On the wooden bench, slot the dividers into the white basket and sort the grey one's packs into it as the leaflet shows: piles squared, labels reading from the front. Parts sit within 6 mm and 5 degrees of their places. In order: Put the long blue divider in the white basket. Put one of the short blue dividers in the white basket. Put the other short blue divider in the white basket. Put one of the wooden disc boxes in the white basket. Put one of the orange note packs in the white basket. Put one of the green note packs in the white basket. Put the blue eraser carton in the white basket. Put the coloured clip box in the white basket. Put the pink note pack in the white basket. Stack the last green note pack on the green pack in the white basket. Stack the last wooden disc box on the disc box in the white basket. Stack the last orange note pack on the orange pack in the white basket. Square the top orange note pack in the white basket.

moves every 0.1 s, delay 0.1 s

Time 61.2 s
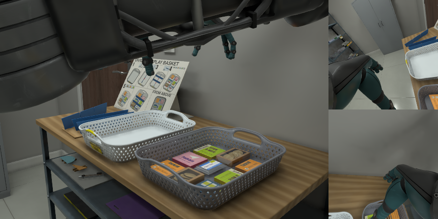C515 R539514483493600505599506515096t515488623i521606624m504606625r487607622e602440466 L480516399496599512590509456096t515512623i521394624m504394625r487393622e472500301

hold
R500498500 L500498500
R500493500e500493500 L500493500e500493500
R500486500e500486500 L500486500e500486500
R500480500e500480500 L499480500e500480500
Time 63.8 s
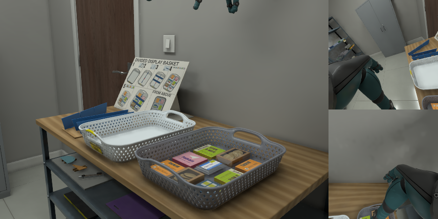C515 R539478483493600505599506515096t515488623i521606624m504606625r487607622e602404466 L479480399496599512590509456096t515512623i521394624m504394625r487393622e472463301

B517500500
B527500500
B536500500
B545500501
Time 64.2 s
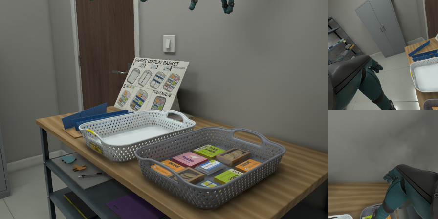C515 R534478489493600505599506515096t515488623i521606624m504606625r487607622e595404474 L474480405496599512590509456096t515512623i521394624m504394625r487393622e465463309

B552500501
B558500500
B563500500
B567500501
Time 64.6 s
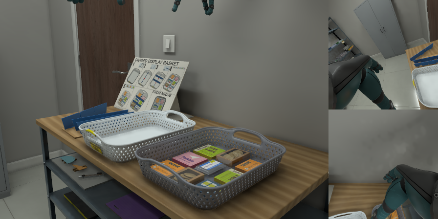C515 R521478504493600505599506515096t515488623i521606624m504606625r487607622e584404487 L461480420496599512590509456096t515512623i521394624m504394625r487393622e454463321

B570500501
R500500500 B570500500
B570500500
B568500501
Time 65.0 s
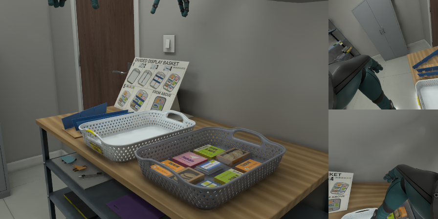C515 R498478529493600505599506515096t515488623i521606624m504606625r487607622e559404515 L439480445496599512590509457096t515512623i521394624m504394625r487393622e430463349

B565500501
B560500500
B554500500
B547500500
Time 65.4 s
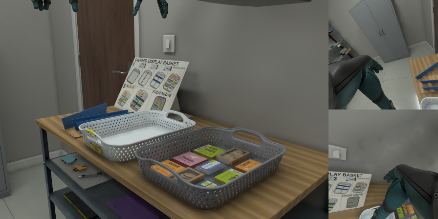C515 R482478547493600505599506515096t515488623i521606624m504606625r487607622e546404530 L423480463496599512590509457096t515512623i521394624m504394625r487393622e416463364

B539499500
B531499500
B522500501
B512501501
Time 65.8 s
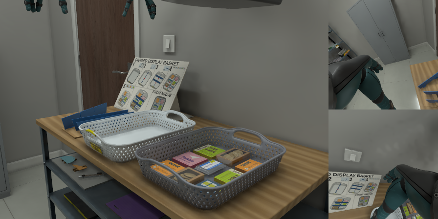C515 R471478560493600505599506515096t515488623i521606624m504606625r487607622e534404544 L412480476496599512590509457096t515512623i521394624m504394625r487393622e405463378

hold
hold
hold
hold
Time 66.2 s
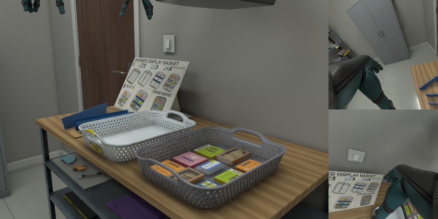C515 R469478562493600505599506515096t515488623i521606624m504606625r487607622e532404546 L410480478496599512590509457096t515512623i521394624m504394625r487393622e403463379

hold
hold
L500505504501500500500t500497501i500502501m500501500r500501500
L500511509502500499500t500492502i500504501m500503500r500504500
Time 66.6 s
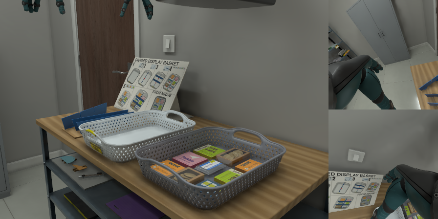C515 R469478562493600505599506515096t515488623i521606624m504606625r487607622e532404546 L410481478496599513590509457096t515512623i521395624m504394625r487393622e403464380

L500518515503501498500t500496501i500502501m500501500
L500522519504501498500t500488503i500507502m500506501r500505500
L500525522506501498500t500499500i500502500m500501500r500503500
L501528524506500497500t500493501i500506501m500502500r500505500
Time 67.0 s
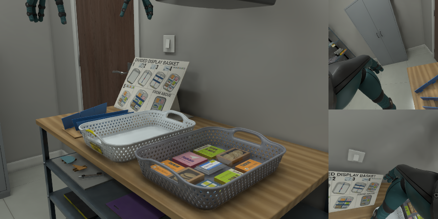C515 R469478562493600505599506515096t515488623i521606624m504606625r487607622e532404546 L410490486499598519590509456087t515502626i521401626m504399626r488399622e404469382

L500529524506500497500t500502498i500501499m500504499
L500529524506501498500t500501499i500503499m500504500r500505500
L500529524506501498500i500502499m500505500
L500529524506501497500t500499499i500504500m500505500r500505500
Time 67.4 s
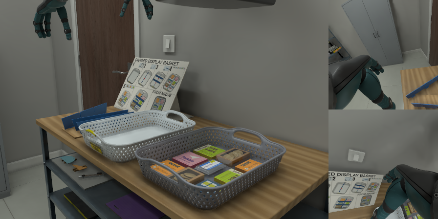C515 R469478562493600505599506515096t515488623i521606624m504606625r487607622e532404546 L410502497503596527590509456084t515503625i521405625m504402625r488404622e406477386

L501529524506501497500t500496500i500504500m500505500
L500529524506500498500t500496500i500506500m500505500r500505500e506515509
L500529525507500498500t500496500i500504500m500505500
L500529525507501497500t500496500i500505500m500505500r500505500
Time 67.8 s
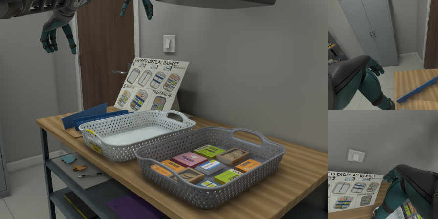C515 R469478562493600505599506515096t515488623i521606624m504606625r487607622e532404546 L410513506507594534589509456075t515499625i521410625m504408625r488409622e408482389

L501530524506501497500t500496500m500505500
L500529524506500498500t500496500i500505500m500505500r500505500
L500529524506500498500t500496500m500505500r500504500
L500529524506501497500t500496500i500505500m500505500r500505500
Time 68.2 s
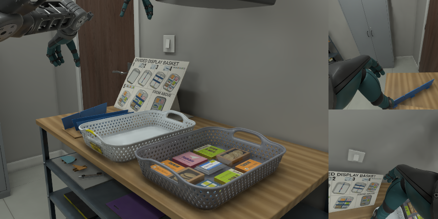C515 R469478562493600505599506515096t515488623i521606624m504606625r487607622e532404546 L410525517511590542589510456064t515494625i521415625m504414625r488415622e412490394

L499529524506501497500t500496500m500505500r500504500e509513514
L500529524506500498500t500496500i500505500m500505500r500505500e510513515
L500529524506500498500t500496500i500504500m500504500r500504500
L500529524506501497500t500491500i500505500m500505500r500505500
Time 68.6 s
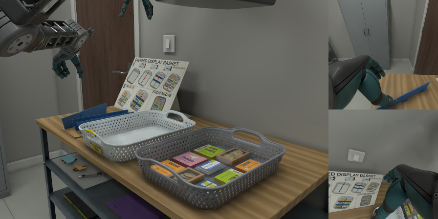C515 R469478562493600505599506515096t515488623i521606624m504606625r487607622e532404546 L410539529515585550589510456053t515489625i521421625m504421625r488421622e418497403

L499529524506501497500t500496500i500504500m500504500r500504500
L499529524506500498500t500496500i500505500m500505500r500505500
L500529525506500498500t500496500i500504500m500504500r500504500
L500529525506500498500t500495500i500505500m500505500r500505500
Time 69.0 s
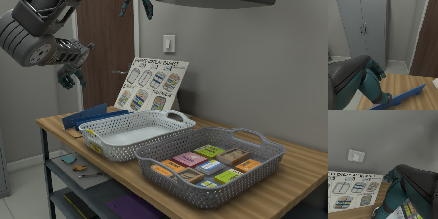C515 R469478562493600505599506515096t515488623i521606624m504606625r487607622e532404546 L410552540519580557589510456041t515483625i521427625m504427625r488426622e424503411

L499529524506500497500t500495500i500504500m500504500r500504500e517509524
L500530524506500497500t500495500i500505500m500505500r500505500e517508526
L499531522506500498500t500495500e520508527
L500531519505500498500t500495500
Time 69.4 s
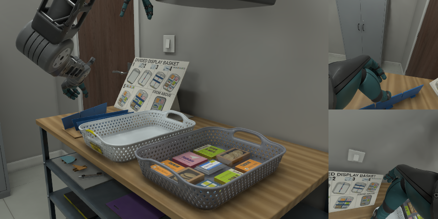C515 R468478562493600505599506515096t515488623i521606624m504606625r487607622e532404546 L410563549522575562589510456031t515478625i521432625m504432625r488431622e429506419

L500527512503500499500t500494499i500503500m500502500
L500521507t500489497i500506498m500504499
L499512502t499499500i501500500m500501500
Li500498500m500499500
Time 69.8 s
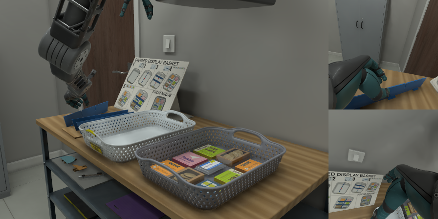C515 R469478562493600505599506515096t515488623i521606624m504606625r487607622e532404546 L411573554524572565589511456017t515468623i521437624m504435625r488433622e437508429

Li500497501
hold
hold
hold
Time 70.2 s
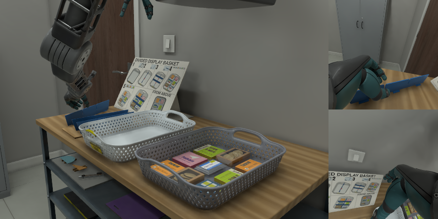C515 R469478562493600505599506515096t515488623i521606624m504606625r487607622e532404546 L410573554523572565589511456023t515472624i521434625m504434625r488433622e438509429

L501500509501501500500
L503500518
L504499530500502500500
L503500534500502500500
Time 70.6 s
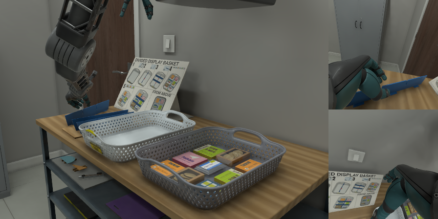C515 R469478562493600505599506515096t515488623i521606624m504606625r487607622e532404546 L411574561525572565588511455023t515472624i521434625m504434625r488433622e440506438

L502499532500502500500
L503500523
L502500512499501500500
hold
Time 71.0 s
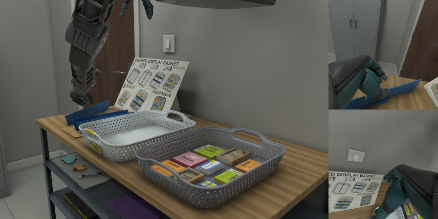C515 R469478562493600505599506515096t515488623i521606624m504606625r487607622e532404546 L412573571526572565587511453024t515472624i521434625m504434625r488433622e446499453

hold
hold
L490497502501499501500
L494502501e511483521
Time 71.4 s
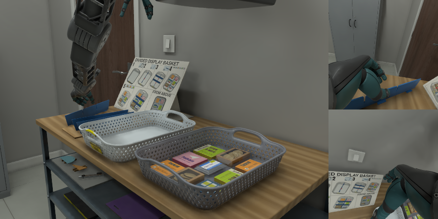C515 R469478562493600505599506515096t515488623i521606624m504606625r487607622e532404546 L411573571526572564587511453024t515472624i521434625m504434625r488433622e447495457

L505506500500500499500e510486517
L510508499499501499500
hold
hold
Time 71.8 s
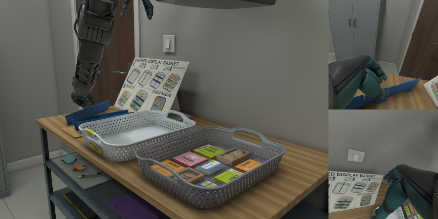C515 R469478562493600505599506515096t515488623i521606624m504606625r487607622e532404546 L412575571526572564587511452024t515472624i521434625m504434625r488433622e450492462

L500499500
hold
hold
hold
hold
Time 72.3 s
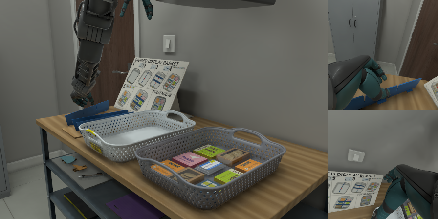C515 R469478562493600505599506515096t515488623i521606624m504606625r487607622e532404546 L412575571526572564587511452024t515472624i521434625m504434625r488433622e450492462

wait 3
Le500496503
Le499491507
L501500500
hold
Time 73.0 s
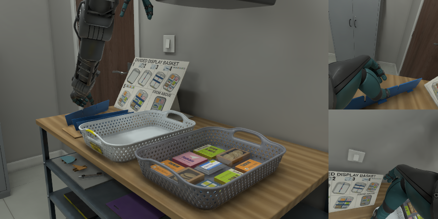C515 R469478562493600505599506515096t515488623i521606624m504606625r487607622e532404546 L412575571526572564587511452024t515472624i521434625m504434625r488433622e450490463

L500500499
L500500499 B501500500
hold
hold
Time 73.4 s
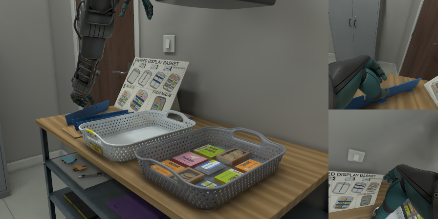C515 R468478562493600505599506515096t515488623i521606624m504606625r487607622e532404546 L412575571526572564587511452024t515472624i521434625m504434625r488433622e449488464

L501500499
B501500500
hold
hold
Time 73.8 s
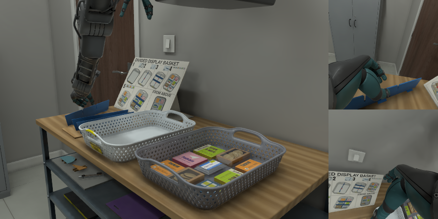C515 R468478562493600505599506515096t515488623i521606624m504606625r487607622e532404546 L412575571526572564587511452024t515472624i521434625m504434625r488433622e448487465

hold
hold
hold
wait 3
L499500500
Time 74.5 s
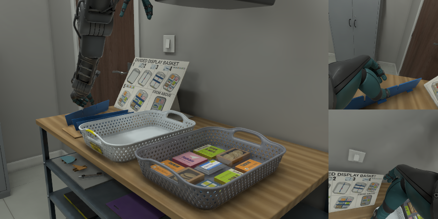C515 R468478562493600505599506515096t515488623i521606624m504606625r487607622e532404546 L412575571526572564587511452024t515472624i521434625m504434625r488433622e448487465

L494499500500499501500
L486497499500498502500
L482494499501497502500e498512490
L485493499501497502500e498516485
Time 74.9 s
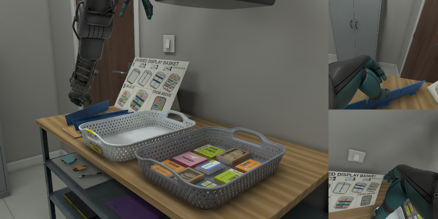C515 R468478562493600505599506515096t515488623i521606624m504606625r487607622e532404546 L407574571523572565588513454024t515472624i521434625m504434625r488433622e448490462

L496494500500499501500e499519482
L508497501500501499500e499520481
L517500501500503498500e499518483
L518502500500503498500e500513487
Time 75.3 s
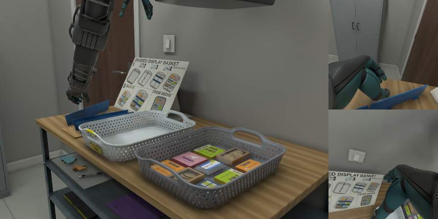C515 R468478562493600505599506515096t515488623i521606624m504606625r487607622e532404546 L409572572524572565588513454024t515472624i521434625m504434625r488433622e448498455

L512501500500502498500e500507493
Le500502497
L500500500500501500500
hold
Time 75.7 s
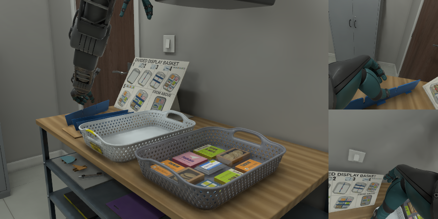C515 R468478562493600505599506515096t515488623i521606624m504606625r487607622e532404546 L412572572526572564587511452024t515472624i521434625m504434625r488433622e447500453

hold
L501499500
L502499498 B502500500
L504500495 B505500500
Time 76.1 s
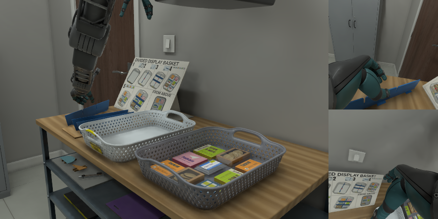C515 R468478562493600505599506515096t515488623i521606624m504606625r487607622e532404546 L412572571526572564587511452024t515472624i521434625m504434625r488433622e447500453

L505501493 B509500500
L506500492 B511500500
L507500491 B513500500
L510500490 B514499500
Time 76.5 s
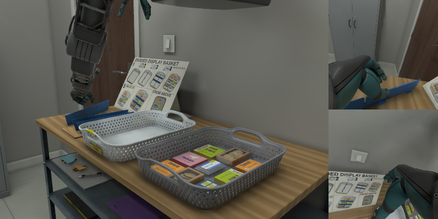C515 R466478565493600505599506515096t515488623i521606624m504606625r487607622e530404548 L412572571526572564587511452024t515472624i521434625m504434625r488433622e446505450

L510500490 B514499500
L509500491 B513500500
L506501490 B512501500
L506500493 B510500500
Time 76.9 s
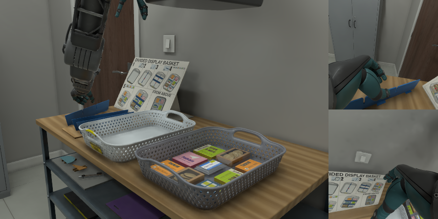C515 R461478570493600505599506515096t515488623i521606624m504606625r487607622e525404554 L412572571526572564587511452024t515472624i521434625m504434625r488433622e444511446

L504500495 B507499500
hold
L501501498
hold
